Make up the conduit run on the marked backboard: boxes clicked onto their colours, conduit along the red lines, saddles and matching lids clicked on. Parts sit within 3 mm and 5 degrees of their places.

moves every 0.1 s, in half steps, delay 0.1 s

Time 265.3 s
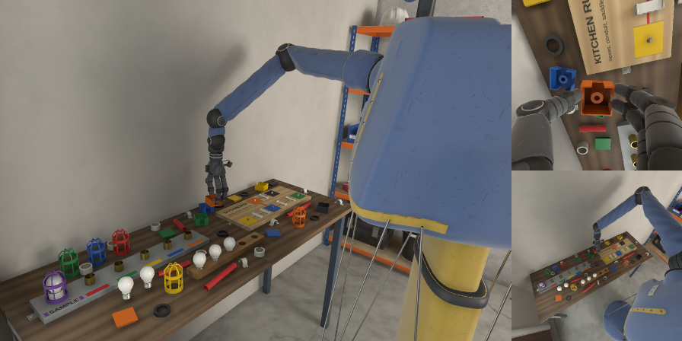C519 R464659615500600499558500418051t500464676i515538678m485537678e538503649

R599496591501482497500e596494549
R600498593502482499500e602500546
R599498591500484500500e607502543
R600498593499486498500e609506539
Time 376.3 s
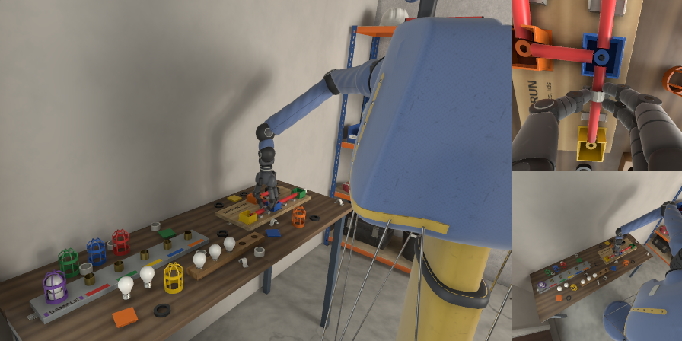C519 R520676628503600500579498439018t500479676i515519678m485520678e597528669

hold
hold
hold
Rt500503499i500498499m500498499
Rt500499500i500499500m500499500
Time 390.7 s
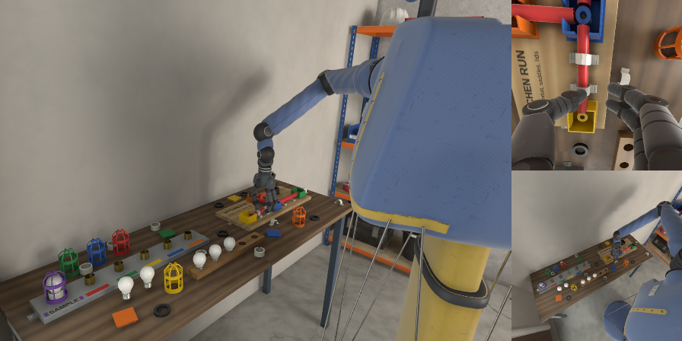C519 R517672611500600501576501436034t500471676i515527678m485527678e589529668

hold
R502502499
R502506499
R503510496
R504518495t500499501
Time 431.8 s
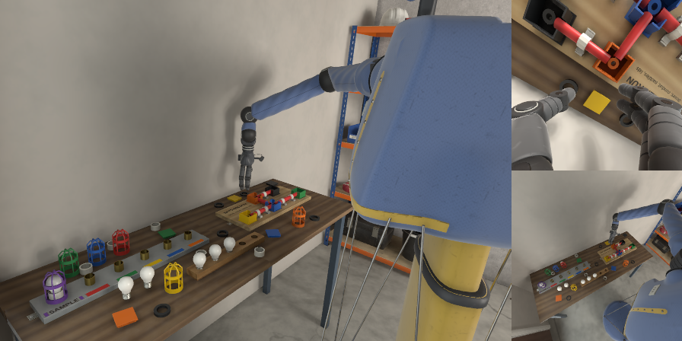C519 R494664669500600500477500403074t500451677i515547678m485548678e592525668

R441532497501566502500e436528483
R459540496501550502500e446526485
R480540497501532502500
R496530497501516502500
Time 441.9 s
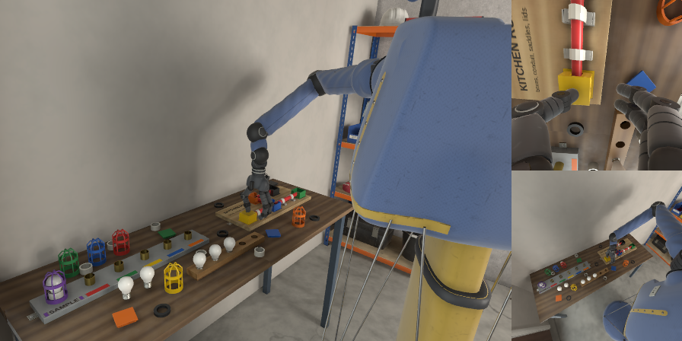C519 R509670597498600498578500437063t500457675i515543678m485543678e577530665

R505532497t500496503
R507522496491498492500t500494504
R507512496t500493504
R505504497t500493504
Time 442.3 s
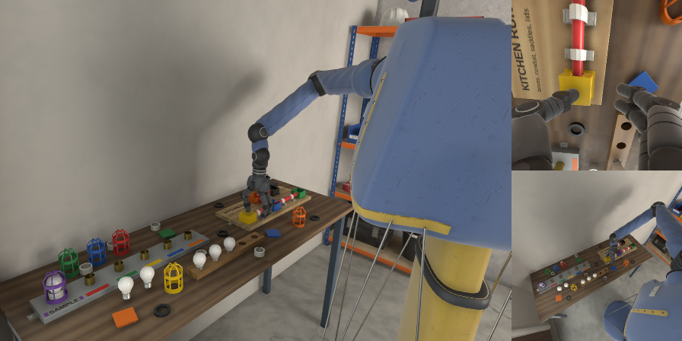C519 R509670597496600499578502437063t500458675i515543678m485543678e577531665

R503500498
Rt500493503
Rt500493502
Rt500492501
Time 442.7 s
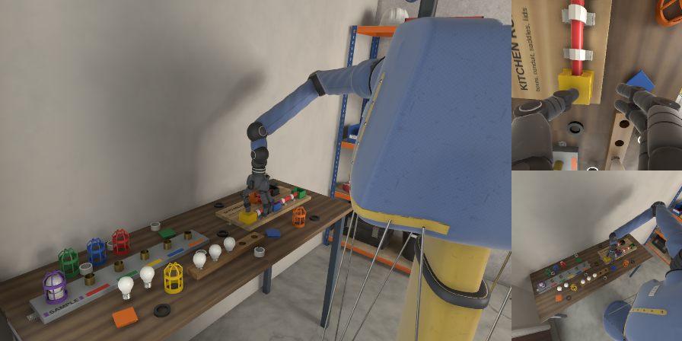C519 R509669597499600496578499438064t500457678i515543678m485543678e578530665

hold
R501502497t500490500i500503500m500503500
R501484497t500488500i500504500m500504500
R496464493498498497500t500488500e502482503
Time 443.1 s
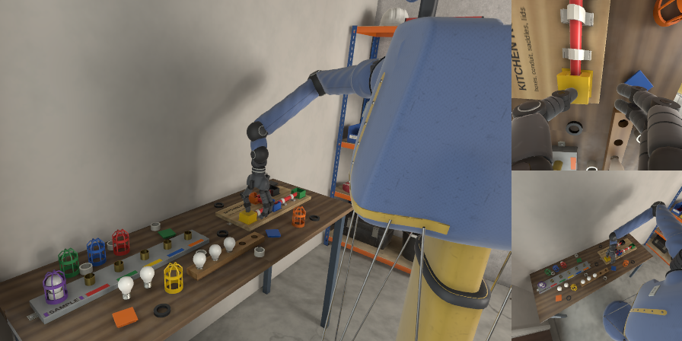C519 R509669596500600496578498438070t500452678i515544678m485544678e578530665

R485444474499494498500t500498499e483474498
R474440450499490498500t500505499
R454450423499486498500
R442464402502482499500
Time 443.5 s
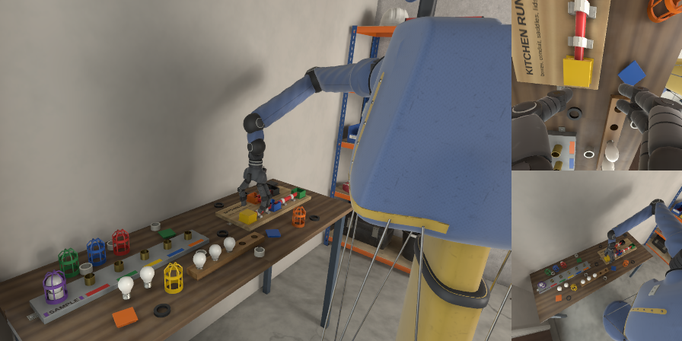C519 R505658590501600495581496442077t500448677i515547678m485547678e574526665

R433476389502480499500t500502500e373502450
R431486385502478499500e371504442
R433494384500476500500e371504430
R434496383501474502500
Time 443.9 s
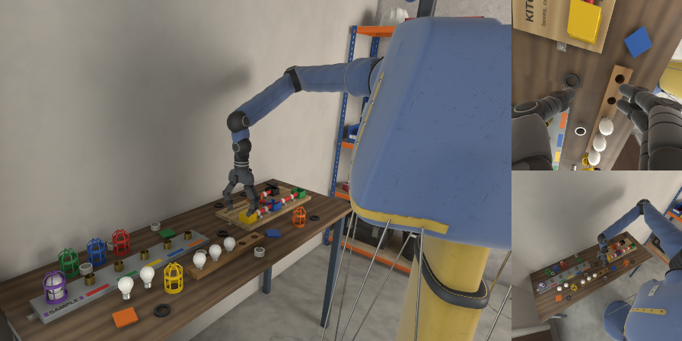C519 R491654568502600496589496455074t500450677i515547678m485547678e548526655

R434496383501474502500
R433496382501472502500
R433498384501470502500e393504409
R433498384501470502500
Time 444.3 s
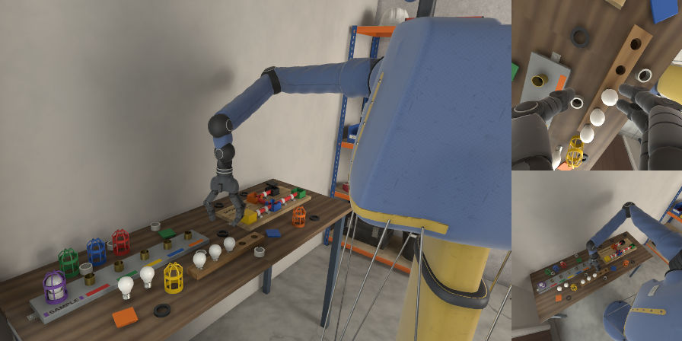C519 R476654544502600497596497473074t500451677i515547678m485547678e522528638

R433498384501470502500
R433496381501468502500
R434496383501468502500e419500392
R434496383501470502500
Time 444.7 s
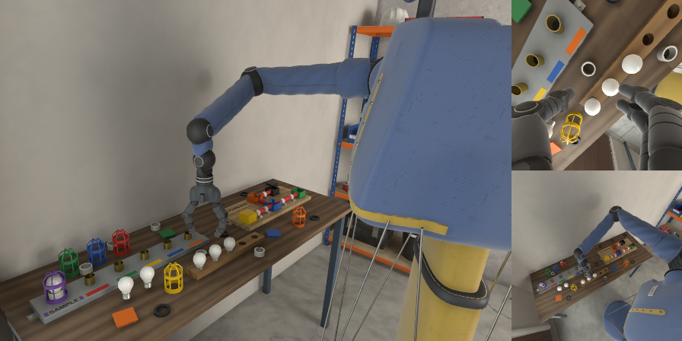C519 R462654520503600498600497496074t500451677i515547678m485547678e501528616

R433496384502470503500
R434498386499470503500
R434498386499470503500
R434498386499472503500e450498379
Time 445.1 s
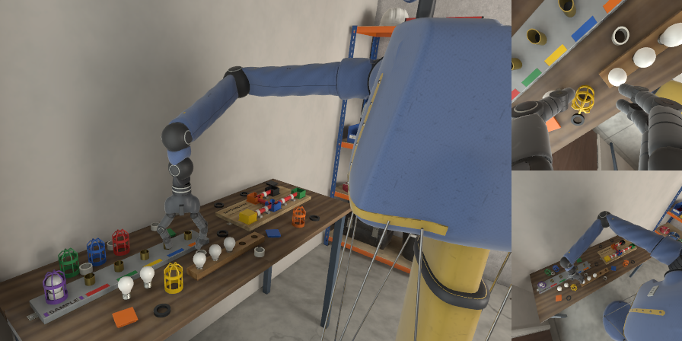C519 R447654496502600499598498518074t500451677i515547678m485547678e486528592

R434496383502472503500
R432498382500474504500
R435506385500476504500
R434512388499476503500
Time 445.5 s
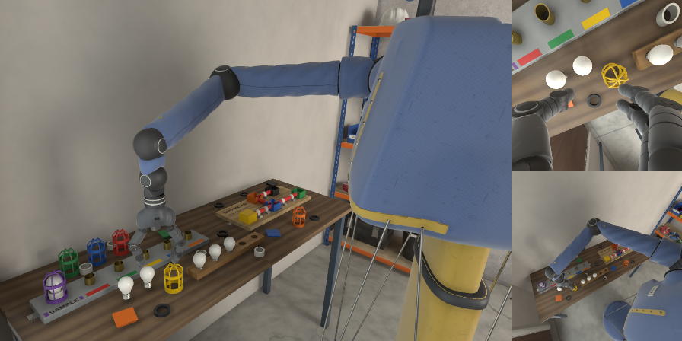C519 R432655472502600500593499537074t500451677i515547678m485547678e476527565

R440526398499480503500
R446540411500484504500
R460556433500486504500
R473566451499488503500
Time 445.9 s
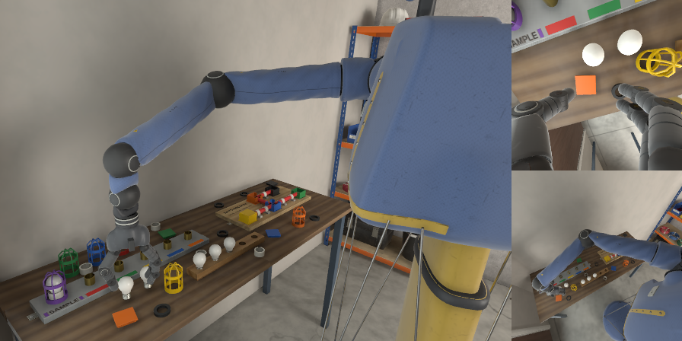C519 R420661452501600500587499550074t500451677i515547678m485547678e472531539

R485564474499492503500
R495552491499496503500
R499538503
R502526503
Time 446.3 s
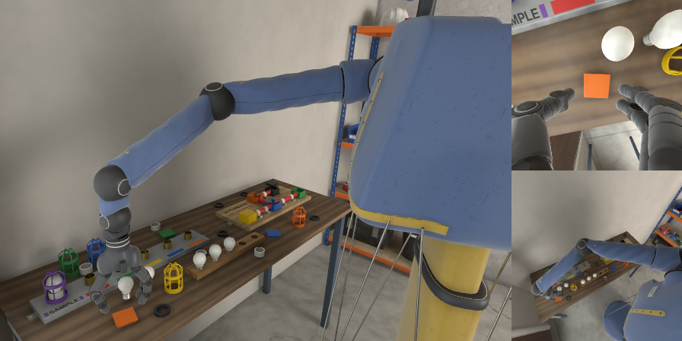C519 R416674447501600500584499554074t500451677i515547678m485547678e473540527

R503512501
hold
hold
hold
hold
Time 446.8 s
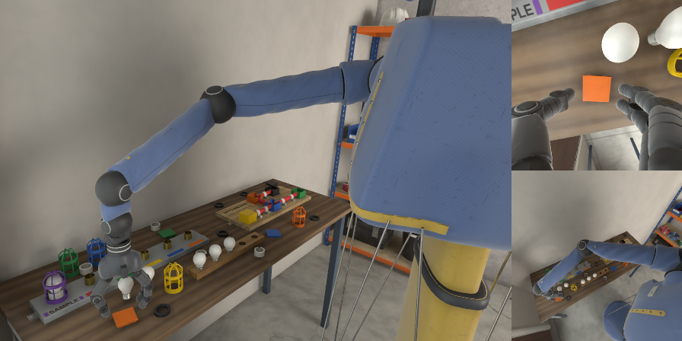C519 R416676447500600500584500554074t500451677i515547678m485547678e473542526

hold
R503498501
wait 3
R502510499501498502500
R502522499
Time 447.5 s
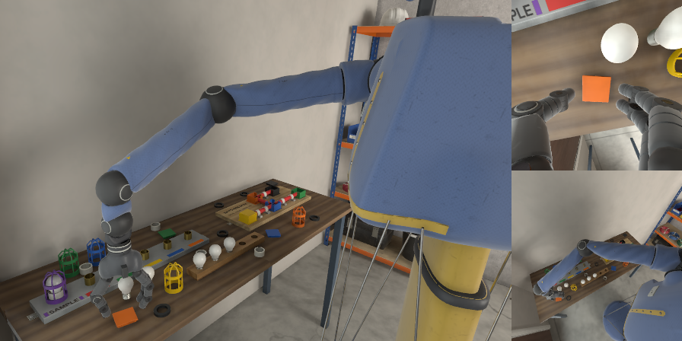C519 R416676447500600500584500554074t500451677i515547678m485547678e473542527

R502528499500498500500
R500528500
R500522500
R502514499
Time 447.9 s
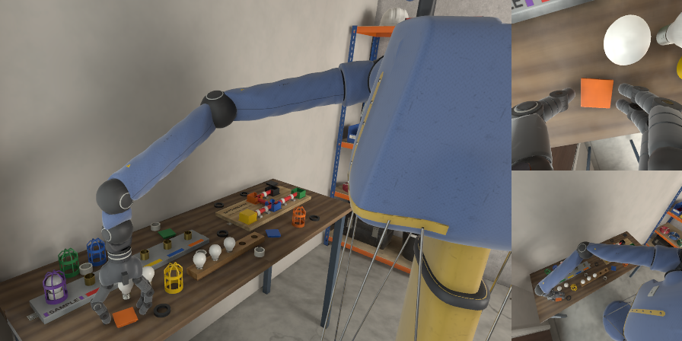C519 R416683447500600500583500555074t500451677i515547678m485547678e474546525

R502504499
R503502501
hold
hold
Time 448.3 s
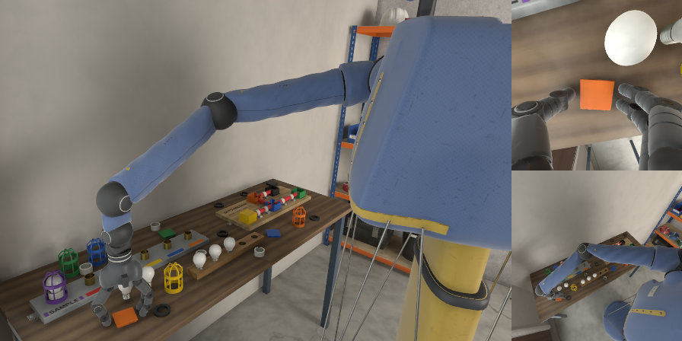C519 R416684447500600500583500555074t500451677i515547678m485547678e475547524

R503500501t500504500i500496501m500496501
R503498501t500512499i500488500m500488500
R502498499
Rt500507500i500494500m500493500
R502498499t500503500i500498500m500498500
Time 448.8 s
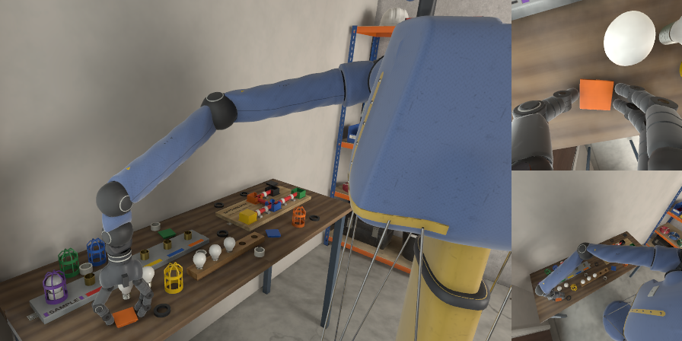C519 R416684447500600500583500555057t500460676i515539678m485539678e475547524

Rt500506499i500496499m500497499
Rt500508498i500494499m500495499
hold
Rt500508498i500493499m500493499
Rt500508499
hold
Ri500493499
R502496499
R502488499
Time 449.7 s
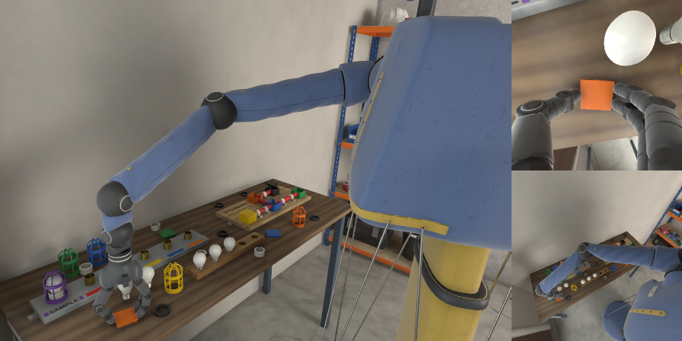C519 R416684447500600500583500555053t500462676i515537678m485538678e475547524

R502476499
R503460501e493472504
R504444503
R508426509502498499500
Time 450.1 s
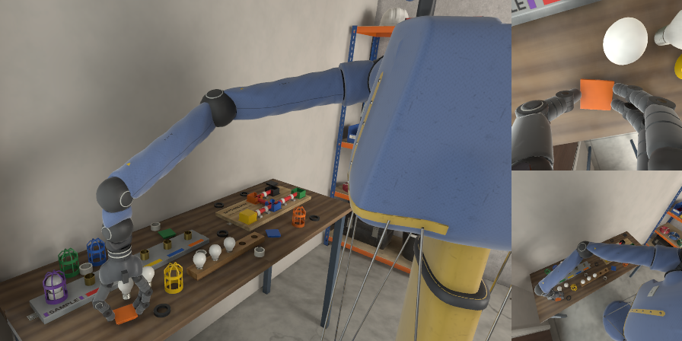C519 R416679448500600500583500555053t500462677i515537678m485537678e474543526

R511414519
R517412534502498499500
R524418551
R532430569501498497500
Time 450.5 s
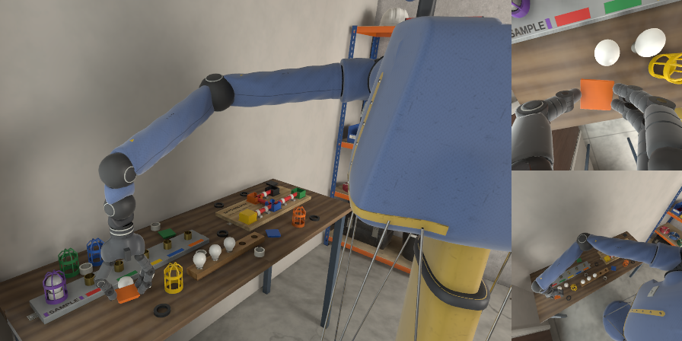C519 R418663452499600501583500556053t500462677i515537678m485537678e472532534

R538442584501496497500
R544460599
R548474610502496499500
R553488622503496498500
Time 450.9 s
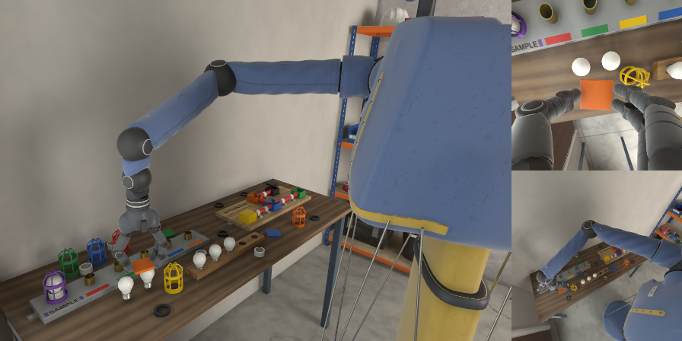C519 R425651468499600501581500558053t500462677i515537678m485537678e473522555

R554496624503496496500e531480611
R553498624503496496500
R553498622503496498500
R553498622503496498500
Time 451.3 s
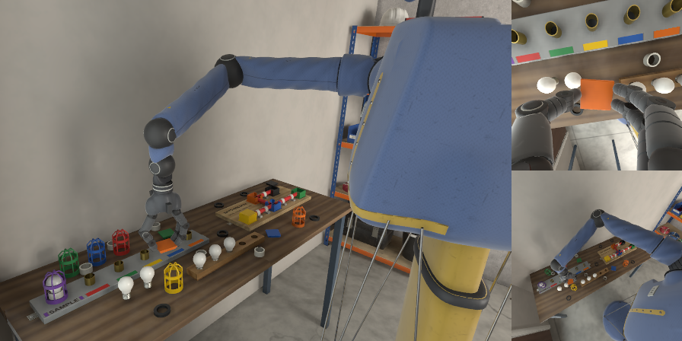C519 R436650494500600503580499560053t500462677i515537678m485537678e480517580

R553498622503494498500
R553498624
R554498624503496498500
R554498624503494498500
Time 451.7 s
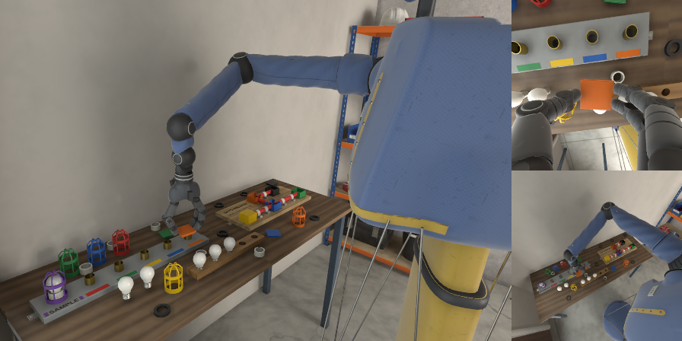C519 R447650520500600504578498563053t500462677i515537678m485537678e491515603

R554498621503494498500e568480592
R553498622503496498500e573480590
R553496622503496498500e577484588
R554498621503494498500e582490585
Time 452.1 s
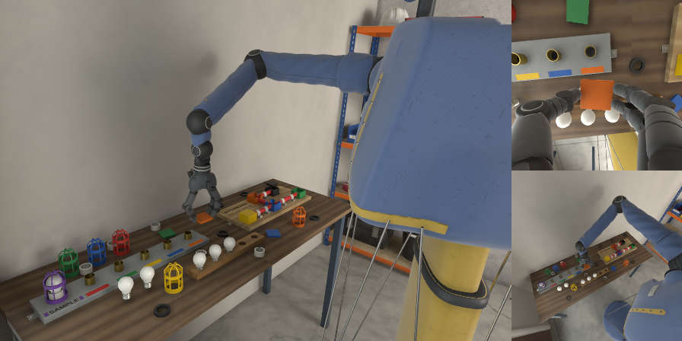C519 R459650547500600506575496566053t500462677i515537678m485537678e506511623

R551494623e587484582
R555502623503496498500
R554496624504496500500
R555496623504494500500
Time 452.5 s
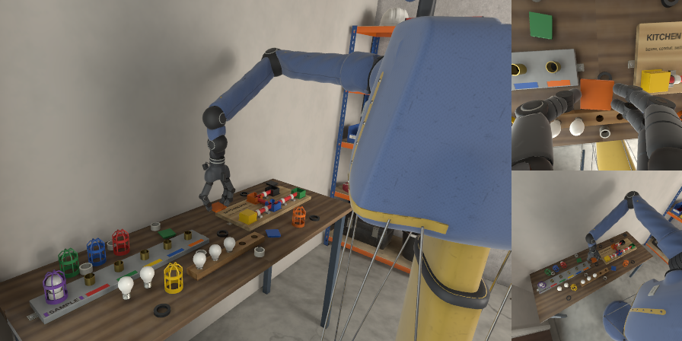C519 R470650573500600507573495568053t500462677i515537678m485537678e525508640

R553496622e604498566
R553496622503496498500e605496560
R554496621503496498500e607498555
R553496622503494501500e608498549
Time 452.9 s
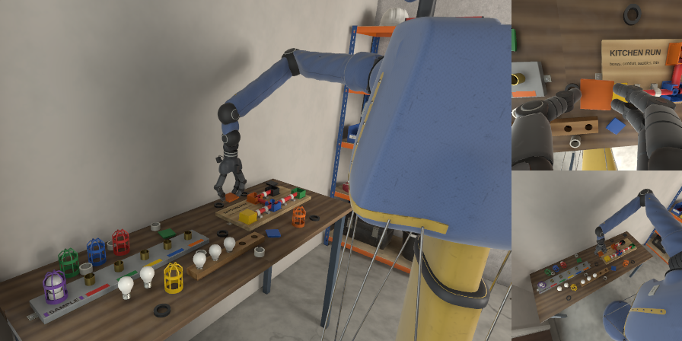C519 R481650599500600509570493571053t500462677i515537678m485537678e547507655

R553496622503496501500
R554498624504496500500
R554500621503496498500e623544539
R554504616e622552533
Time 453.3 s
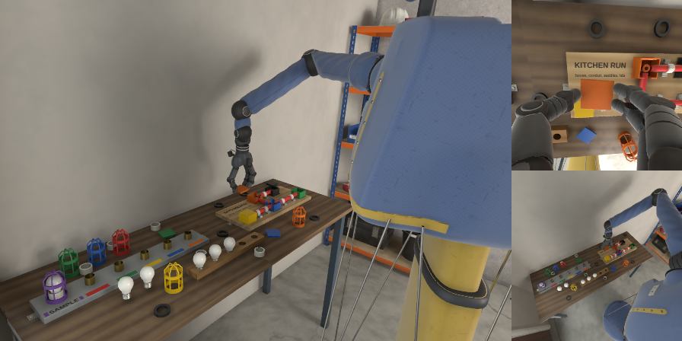C519 R492650625500599510568493573053t500462677i515537678m485537678e571507664

R554510616503498501500
R546518603503498501500
R540530588504498500500
R529540564
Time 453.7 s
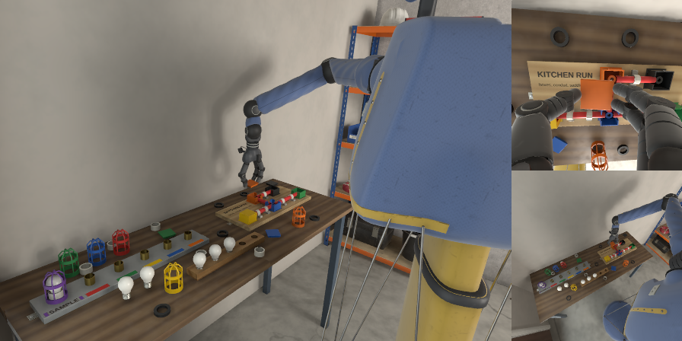C519 R503652649500599511566492574053t500462677i515537678m485537678e593515669

R520546544503498501500
R512544521
R506538506
R503528498
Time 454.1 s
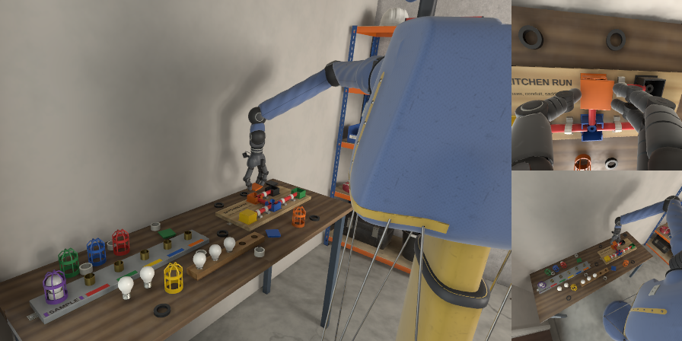C519 R507662660500599512565491575053t500462677i515537678m485537678e597518669

R503520496
R503508496
hold
R501498497
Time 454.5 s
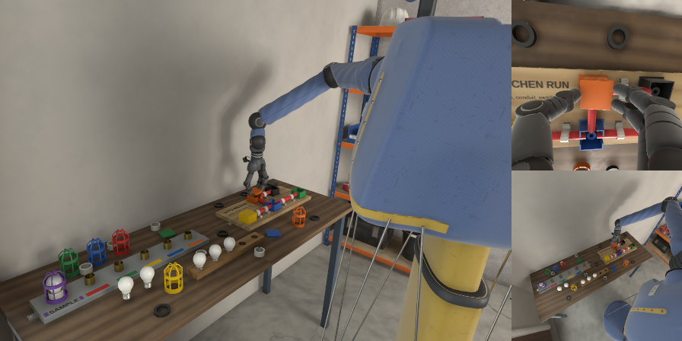C519 R508667660500599512565491575053t500462677i515537678m485537678e595520669

hold
hold
hold
R503494496
R502494495
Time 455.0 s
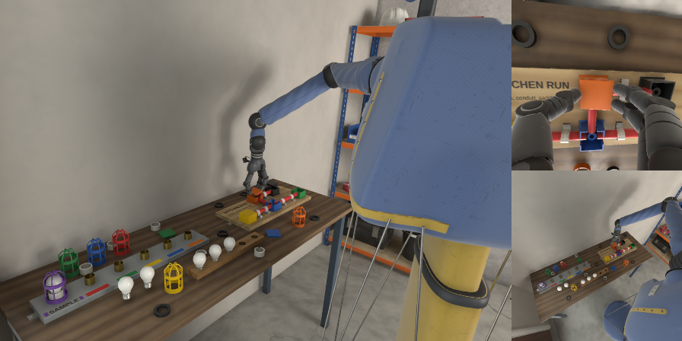C519 R507668660500599512565491575053t500462677i515537678m485537678e595520669

hold
hold
hold
R501502497497498499500
R501506497496496497500
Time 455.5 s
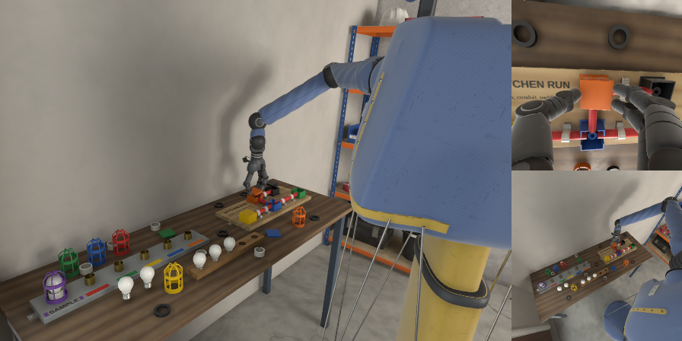C519 R507667660500599512565491575053t500462677i515537678m485537678e595520669

R501508497
R503504496
R506502494
R508498493499500498500
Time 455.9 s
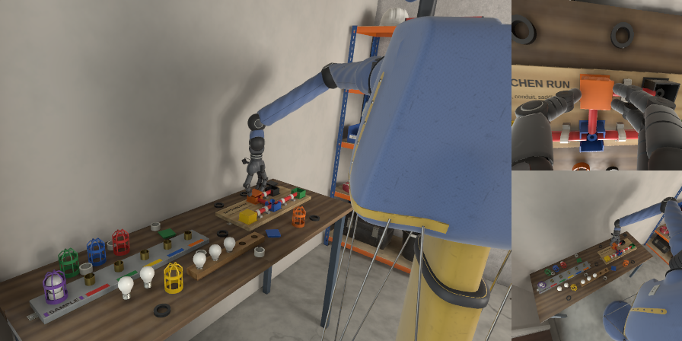C519 R507669659501599510564492577053t500462677i515537678m485537678e594521669

R504498495493500492500
R496498497489502488500
R493500495492500491500
R494500494495500496500
